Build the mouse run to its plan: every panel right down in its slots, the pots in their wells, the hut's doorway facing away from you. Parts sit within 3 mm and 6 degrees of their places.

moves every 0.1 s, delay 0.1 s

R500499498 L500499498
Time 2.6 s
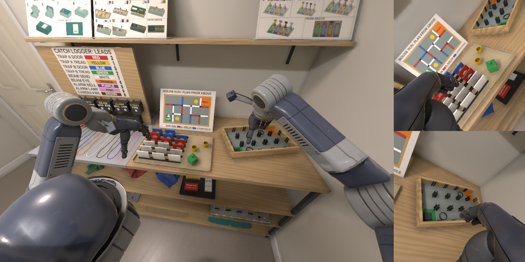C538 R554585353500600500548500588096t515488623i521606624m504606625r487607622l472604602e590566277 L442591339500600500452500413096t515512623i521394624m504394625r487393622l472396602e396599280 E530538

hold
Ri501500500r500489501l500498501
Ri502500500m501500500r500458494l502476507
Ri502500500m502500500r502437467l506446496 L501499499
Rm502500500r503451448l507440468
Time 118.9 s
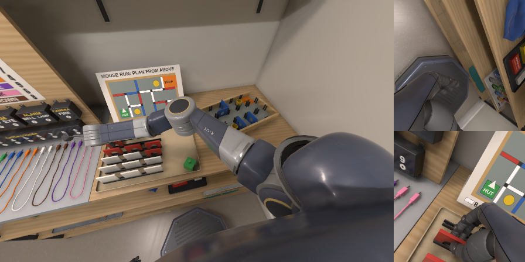C552 R396639334480598495477500597004t515536624i524555626m506555625r490540565l478539559e490572316 L437697217586514549531410470096t515512623i521394624m504394625r487393622l472396602e467628190 E475552

R501480500
R501465499e502481505
R503455499e504475507
R511460503500502500500e508479510
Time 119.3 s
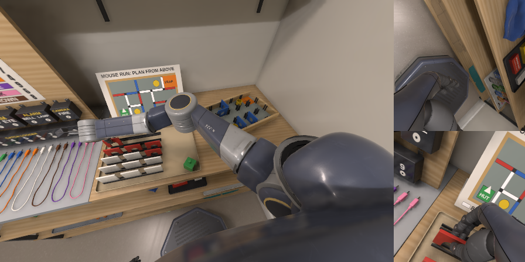C552 R396626334480598496477500597004t515537624i524555626m507556626r490540564l478539558e492565318 L437697217586514549531410470096t515512623i521394624m504394625r487393622l472396602e468627190 E475552

R521473506500505500500e514485513
R537486511500509500500e525491521
R550494516500512500500e535492524
R559500519500514500500e539494524
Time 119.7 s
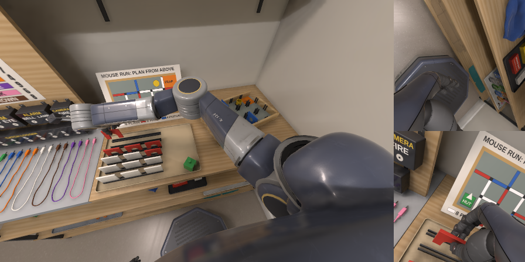C552 R408618338479598498487499599004t515537624i524555626m507556626r490540564l478539558e502559326 L437697217586514549531410470096t515512623i521394624m504394625r487393622l472396602e468628190 E475552

R563500519499514500500e542494522
R563499519499515500500e544496519
R563500519500515499500e544497515
R563501519500515499500e544499512
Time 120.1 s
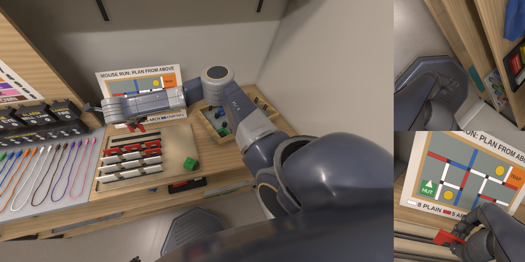C552 R434618348478598502509500600004t515537624i524555626m507556626r490540564l478539558e521557335 L437696217586514549531410470096t515512623i521394624m504394625r487393622l472396602e467628190 E475552

R563500519499515500500e546499509
R563499519499515500500e548497506
R564501519500515499500e546496502
R563500519500515499500e547497499
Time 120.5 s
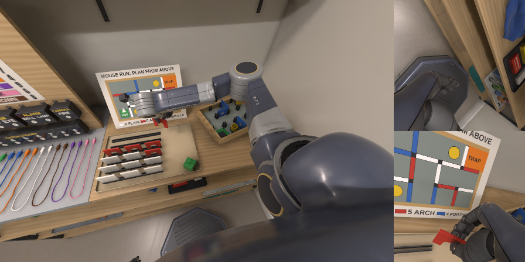C552 R461618357480598507531500595004t515537624i524555626m507556626r490540564l478539558e542556338 L437697217586514549531410470096t515512623i521394624m504394625r487393622l472396602e467628190 E475552

R562500519500515500500e547499496
R562499519500515500500e546496492
R562500519500515499500e544496489 Le501502499
R562499519500515499500e542497487
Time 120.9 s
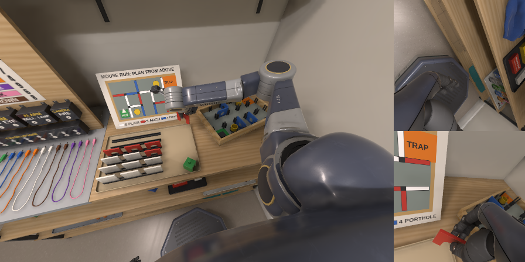C552 R488618366482598511552500586004t515537624i524555626m507556626r490540564l478539558e563554335 L437696217586514549531410471096t515512623i521394624m504394625r487393622l472396602e467627190 E475552

R561499519500515500500e539498485
R561500519500515500500e537498483
R562499519500515500500e535498481
R562499519500515500500e532498480
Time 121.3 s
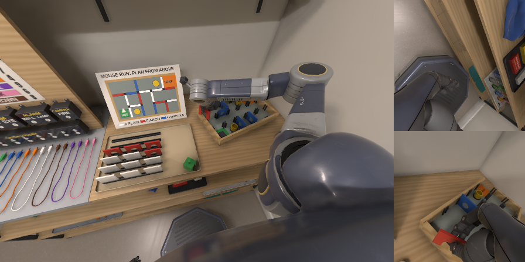C552 R519619377485598515572500570004t515537624i524555626m507556626r490540564l478539558e580554328 L437697217586514549531410470096t515512623i521394624m504394625r487393622l472396602e467627190 E475552

R561500518500515500500e527499481
R558500518500514499500e522498483
R553500516500513499500e518499485
R539500511500510500500e511500490
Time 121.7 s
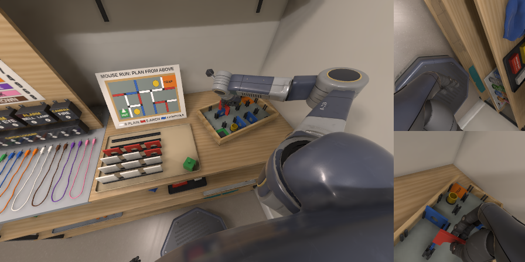C552 R541619385488598517584500555004t515537624i524555626m507556626r490540564l478539558e591553320 L437697217586514549531410470096t515512623i521394624m504394625r487393622l472396602e467628190 E475552

R524500507500506500500
R510500503
hold
R500499498501500499500
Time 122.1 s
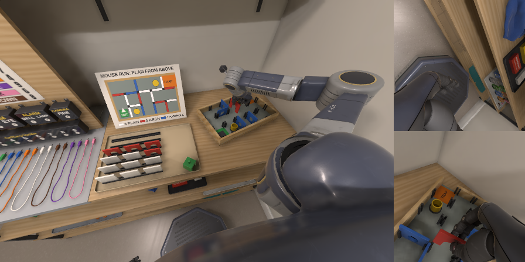C552 R551619388489598518588501548004t515537624i524555626m507556626r490540564l478539558e593553318 L437696217586514549531410471096t515512623i521394624m504394625r487393622l472396602e467627190 E475552

hold
hold
hold
hold
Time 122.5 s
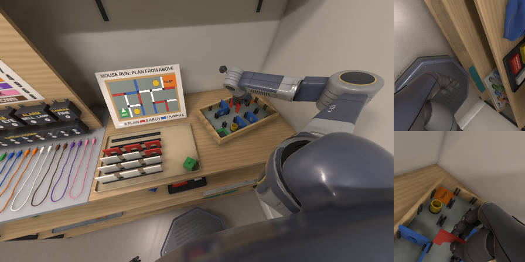C552 R551619388490598518588500548004t515537624i524555626m507556626r490540564l478539558e593553318 L437696217586514549531410471096t515512623i521394624m504394625r487393622l472396602e467627190 E475552

R498499499
R497499498
hold
hold
hold
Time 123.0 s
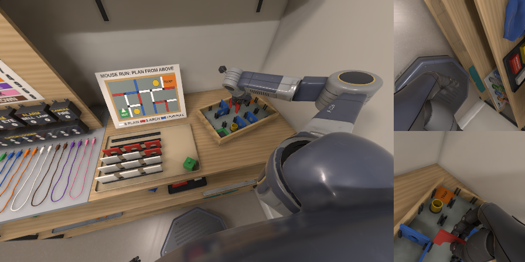C552 R550619388490598519588500548004t515537624i524555626m507556626r490540564l478539558e592553319 L437696217586514549531410471096t515512623i521394624m504394625r487393622l472396602e467627190 E475552

R501500498500502500500
R502501498499503499500
R502502498
R501503498
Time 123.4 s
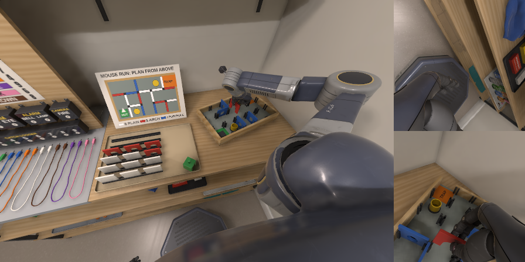C552 R551619387492598518589499546004t515537624i524555626m507556626r490540564l478539558e592554319 L437696217586514549531410471096t515512623i521394624m504394625r487393622l472396602e467627190 E475552

R500505498501500501500
R500506498502500501500
R500508498504500501500
R500509497505500502500
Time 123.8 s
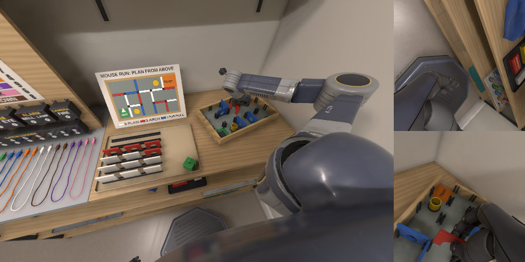C552 R551622387491598520589499546004t515537624i524555626m507556626r490540564l478539558e593556319 L437696217586514549531410470096t515512623i521394624m504394625r487393622l472396602e467627190 E475552

hold
R500501498501500501500
hold
hold
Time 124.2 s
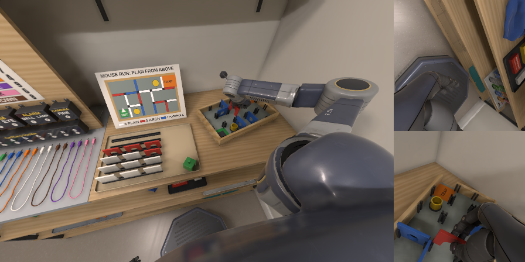C552 R551624387488597523589500546004t515537624i524555626m507556626r490540564l478539558e594557318 L437696217586514549531410471096t515512623i521394624m504394625r487393622l472396602e467627190 E475552

R500500499501500501500
R500502499502500501500
R500504499502500501500
R500504498
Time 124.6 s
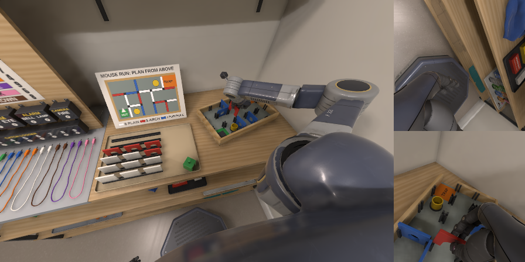C552 R551625387487596525589500546004t515537624i524555626m507556626r490540564l478539558e595558317 L437696217586514549531410471096t515512623i521394624m504394625r487393622l472396602e467627190 E475552

R501502497
R501500497499500499500
R500500498498500498500e496494504
R499500500497500498500e495495505
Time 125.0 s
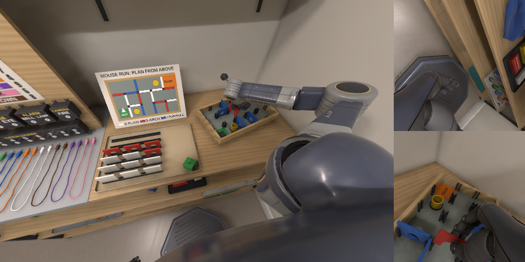C552 R551626386488596524589500546004t515537624i524555626m507556626r490540564l478539558e594558318 L437696217586514549531410470096t515512623i521394624m504394625r487393622l472396602e467627190 E475552

R499502501497500499500
R498504501497500499500
R499506501498500498500
R499508500498500498500
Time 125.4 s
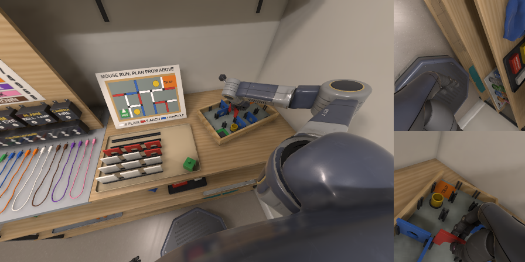C552 R551629387491598520589499546004t515537624i524555626m507556626r490540564l478539558e592559320 L437697217586514549531410470096t515512623i521394624m504394625r487393622l472396602e467628190 E475552

R499510500
R499511500499500500500
R500510500
R500509499
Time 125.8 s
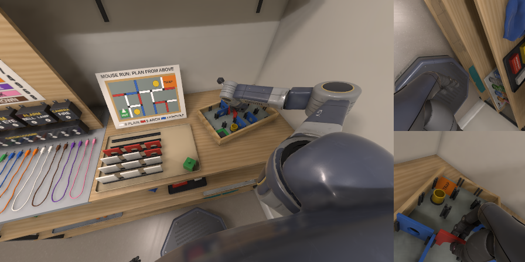C552 R550634388491598518589500546004t515537624i524555626m507556626r490540564l478539558e591562321 L437697217586514549531410470096t515512623i521394624m504394625r487393622l472396602e467627190 E475552

R500507499
R500504499
R499502499
Re498497502
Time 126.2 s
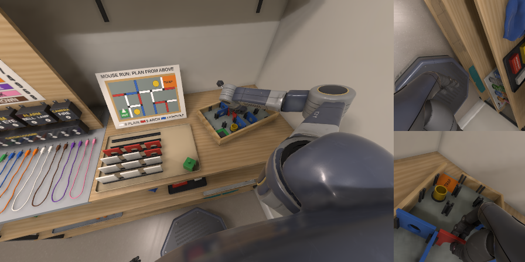C552 R551637388491598518589499546004t515537624i524555626m507555626r490540564l478539558e590564321 L437697217586514549531410470096t515512623i521394624m504394625r487393622l472396602e467627190 E475552

R500500499
hold
Rt500502500l500500499
Rt500501500i500499500l500500499
